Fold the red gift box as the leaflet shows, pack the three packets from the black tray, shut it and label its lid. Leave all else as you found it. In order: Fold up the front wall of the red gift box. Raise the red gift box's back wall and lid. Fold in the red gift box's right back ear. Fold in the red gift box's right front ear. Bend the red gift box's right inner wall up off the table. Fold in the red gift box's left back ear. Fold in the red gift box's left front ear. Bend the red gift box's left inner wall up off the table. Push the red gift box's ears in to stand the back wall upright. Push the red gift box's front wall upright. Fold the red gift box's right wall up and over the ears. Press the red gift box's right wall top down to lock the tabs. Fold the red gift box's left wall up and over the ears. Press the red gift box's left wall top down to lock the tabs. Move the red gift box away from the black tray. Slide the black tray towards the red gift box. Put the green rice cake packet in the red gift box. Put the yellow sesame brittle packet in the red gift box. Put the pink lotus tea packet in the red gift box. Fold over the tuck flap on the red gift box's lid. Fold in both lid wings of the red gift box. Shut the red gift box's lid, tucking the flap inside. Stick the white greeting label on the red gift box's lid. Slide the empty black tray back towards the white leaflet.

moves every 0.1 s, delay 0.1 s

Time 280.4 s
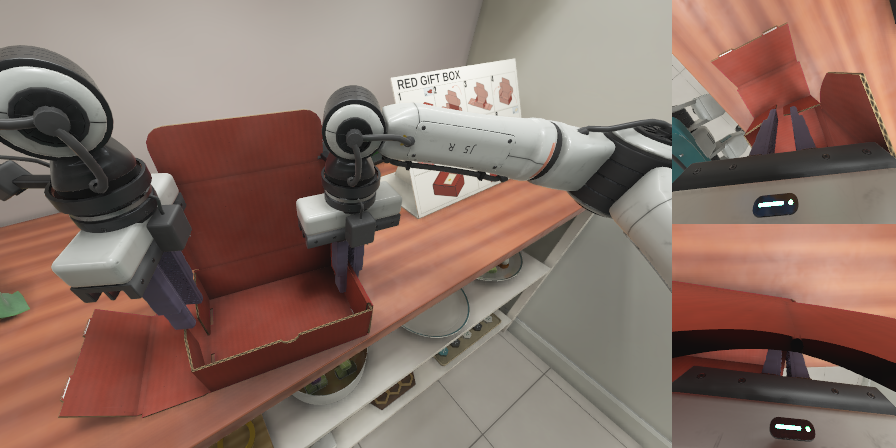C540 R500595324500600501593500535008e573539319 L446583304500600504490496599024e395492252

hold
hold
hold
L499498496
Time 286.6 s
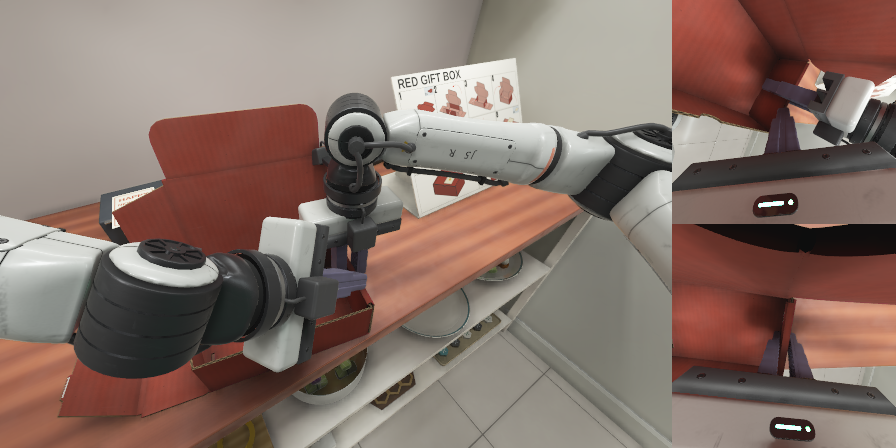C540 R500596323500600500594500535015e574540318 L504579314551564557514428568000e403502267

L498505501
L499503501e508490498
L499503501
hold
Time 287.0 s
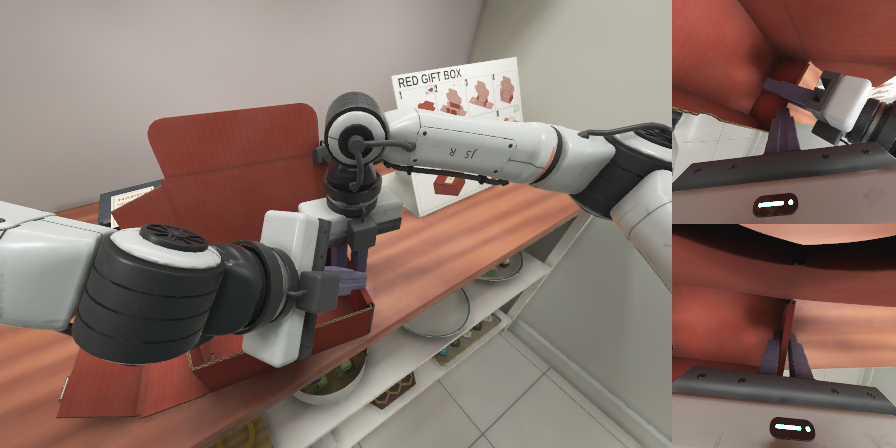C540 R500596323500600500594500535015e574539318 L503579314550566556515430570000e404499265

hold
L498508501
R500501500 L498512500
L497516500
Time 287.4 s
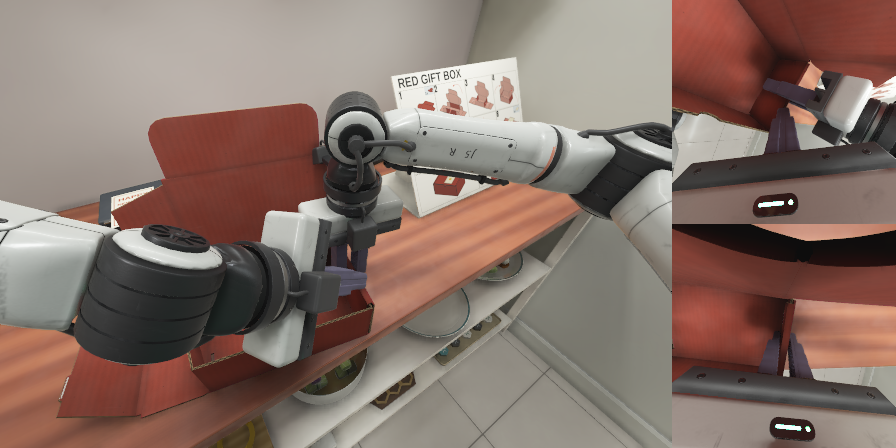C540 R500596323500600500594500535015e574539318 L503579314550566556515430570000e404499265

L497519500
L497520500
hold
hold
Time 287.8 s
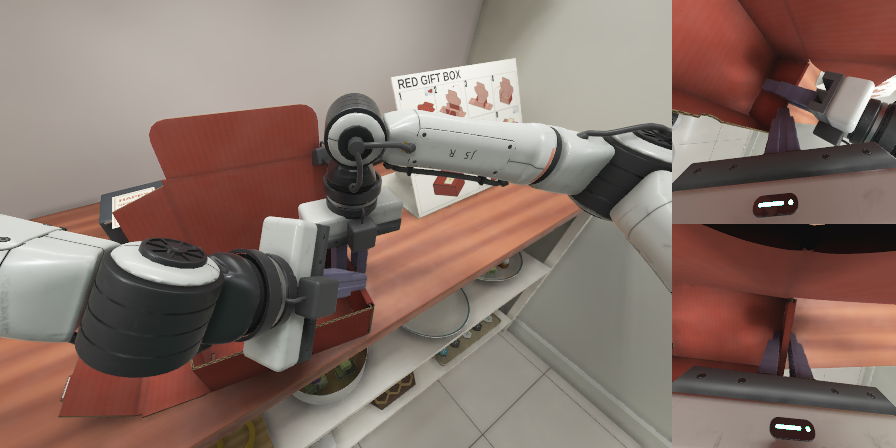C540 R500596323500600500594500535015e574540319 L504580315551564558514428568000e403502267

L497519500
L497514500
L498509500
L498505501
L499503501e508490498
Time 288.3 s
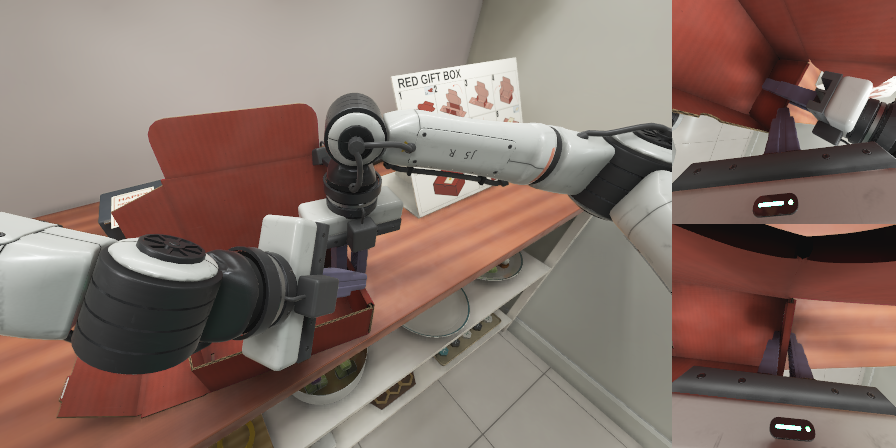C540 R500596323500600500594500535015e574540318 L503579314551564557514428568000e403501266

L499503501
hold
hold
R499501500500500500492 L495495499
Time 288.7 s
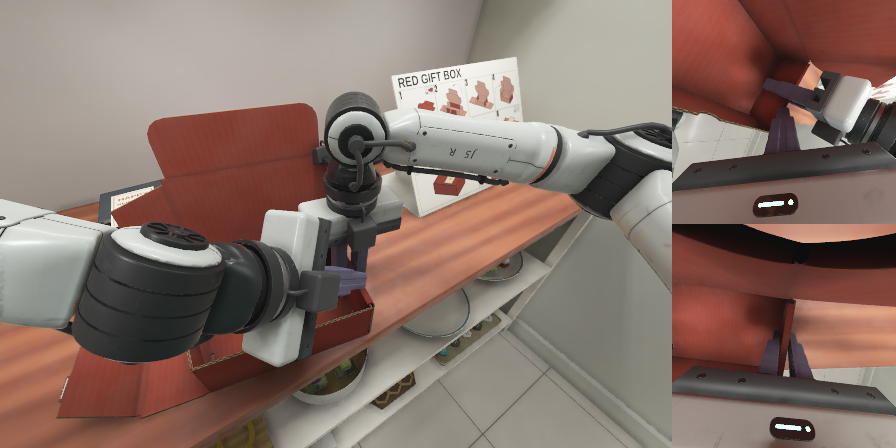C540 R500596323500600500594500535015e574539318 L503579314550566556515430570000e405498265

L490488497499500502500
L478489493497503507500
L467494489494505511500
L463495488493506513500e492475466
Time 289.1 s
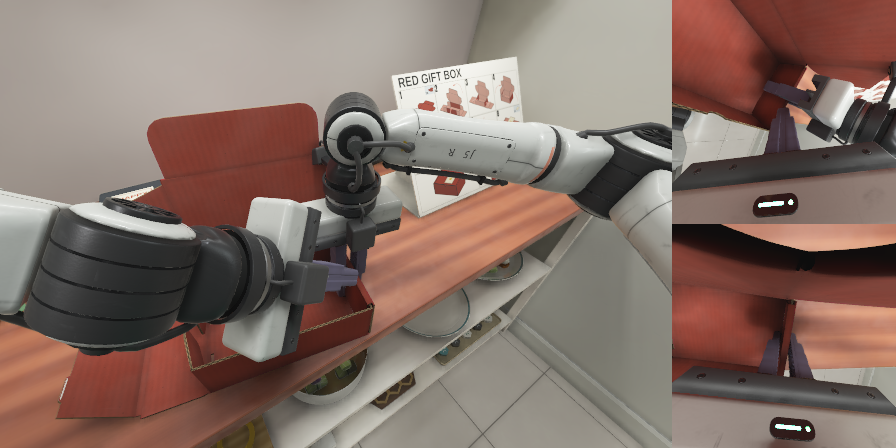C540 R500596323500600500594500535009e574539318 L498575312547570553520433571000e403491258

R500500500 L462495488493506514500e481495477
R500500503500500500497 L459496486492507515500e474507484
R503500510500502500500 L456496484491508516500e475511486
R506500516500503500500 L455497489491508515500e477513489
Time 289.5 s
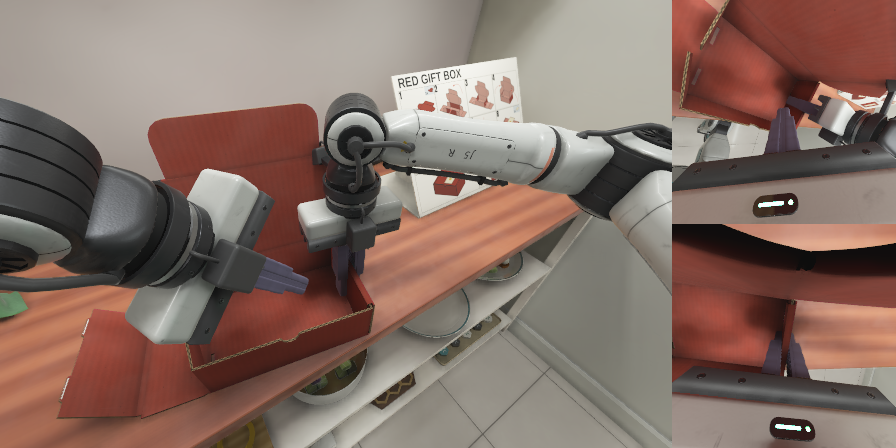C540 R500597323500600500594500535009e574540318 L481573307536583542539446575000e396487246

R507500519500503500500 L458499507495510509500e476521495
R506500520500503500500 L458502522498512504500e474527499
R505501519500502500500 L456505525499513502500e474529498
R506501518500502500500 L455504520500513502500e477527494
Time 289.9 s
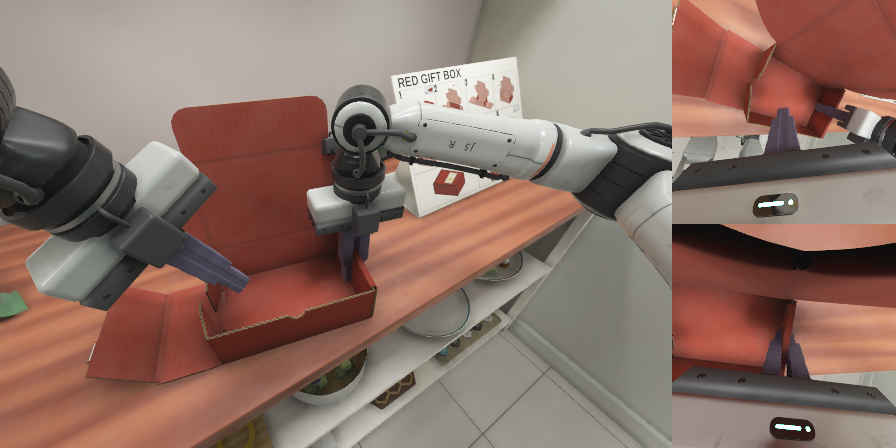C540 R503596331500600500595500531009e576539318 L462572309530591530557458571000e385496243

R506500516501503500500 L452503511501513502500e478525488
R504500513501503500500 L451503503501513502500e478523483
L450504498500513502500e481521482
L451504496500513502500e485518482
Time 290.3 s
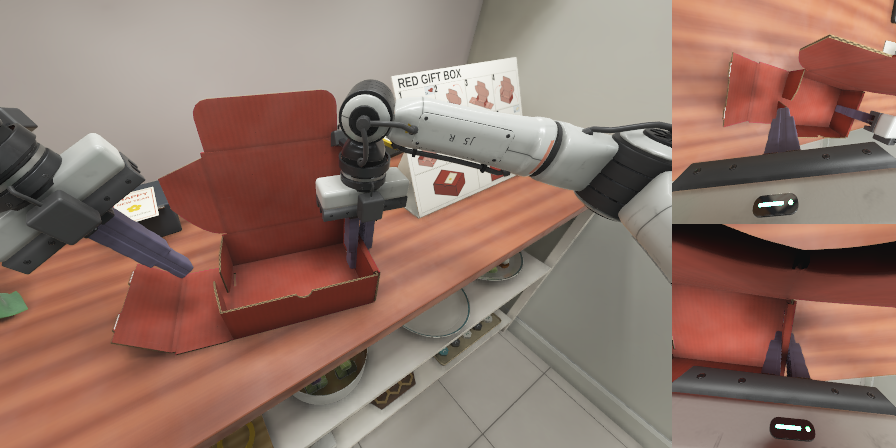C540 R505597338500600500596500528009e576540317 L441574314533591524570459558000e374508237

R500500500 L451504496500513502500e488516484
L453508496500512502500e490515488
L460518497500512502500e493514494
L470530498500513502500
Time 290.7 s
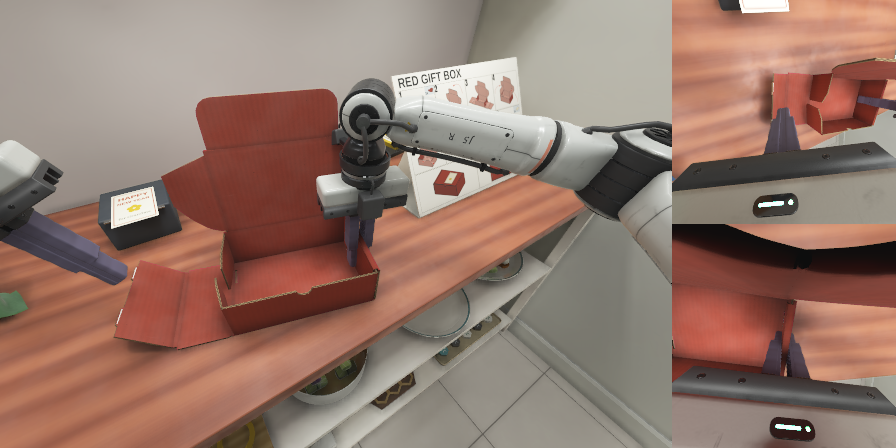C540 R505597339500600500596500528009e576539317 L420576312536592517581460544000e369515230

L487541500500513502500
L504540502501511500500
L520521506503506492500
L529501509505502485500
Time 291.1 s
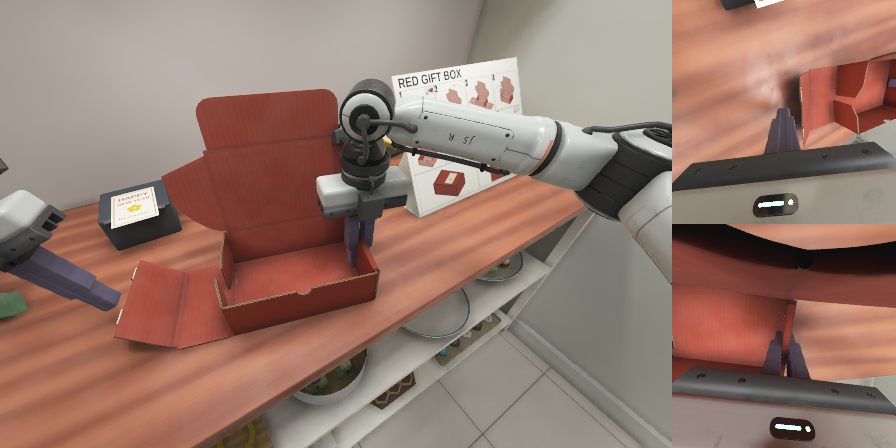C540 R505597338500600500596500528009e576539317 L413590312537592511588462529000e367522233

L532489509506500483500e498508499
L532484509505499483500
L528484508505499483500
L524486507505500483500
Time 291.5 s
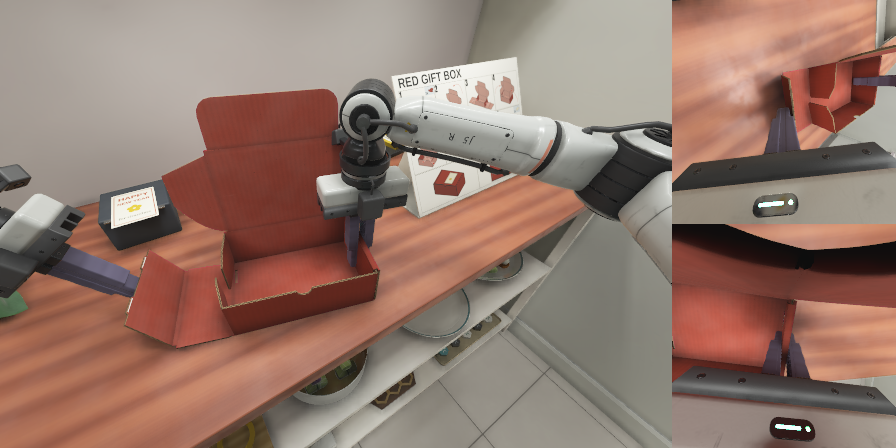C540 R505597338500600500596500528009e576539317 L427589316558579516576439523000e366527233

L520485506505500484500
L515488504504500486540
L505500501503500489540
L497511499503500490540
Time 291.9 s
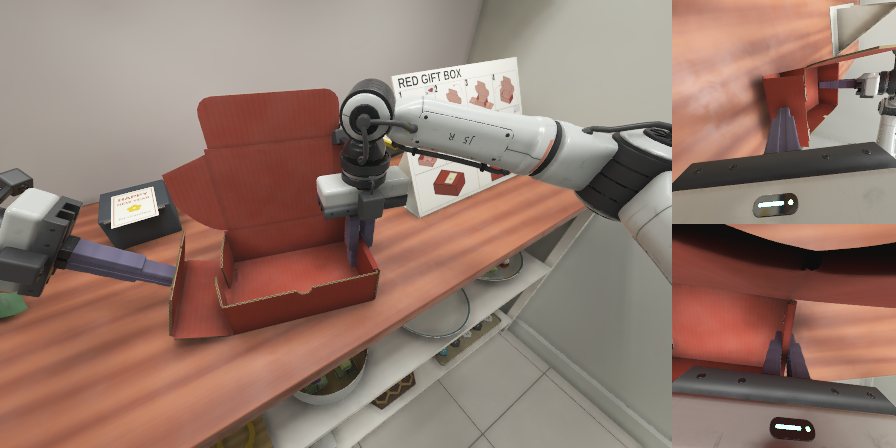C540 R505597339500600500596500528009e576539317 L435583318575562522560422518000e365532232

L495516498503500491540
Re500500501 L497515499502500491540e498531494
L503509501502500490539e500540494
L507504502503500489500e503542495
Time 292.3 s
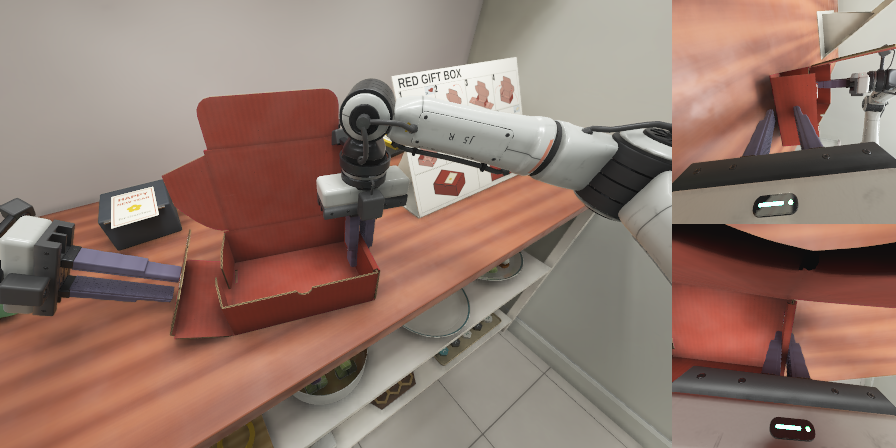C540 R505596339500600500596500528009e576539317 L434588318583550524548413514044e364542229

L511500503503500489500e506541497
L511500502502500492486e507535499
L509497502500500499500e504515503
R499500500500500500500 L508494502498500507488
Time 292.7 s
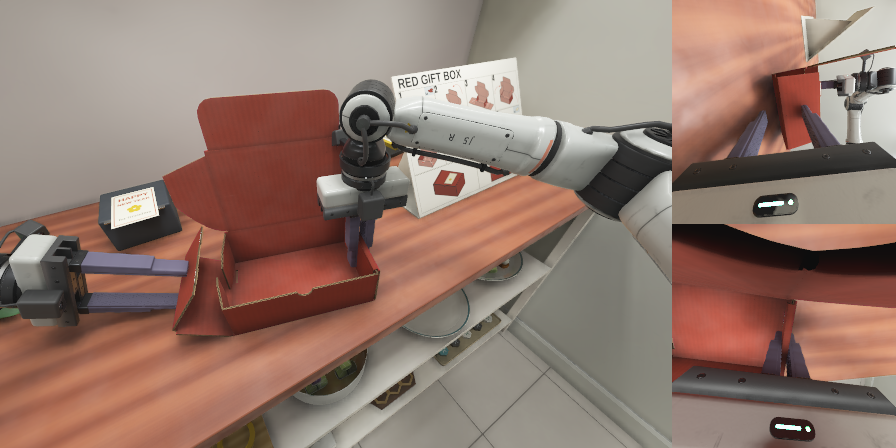C540 R505597339500600500596500528009e576539317 L437589319590536526534407511064e366559227

L511489503497500511500
L512487503497500511500
L508492502498500507500
hold
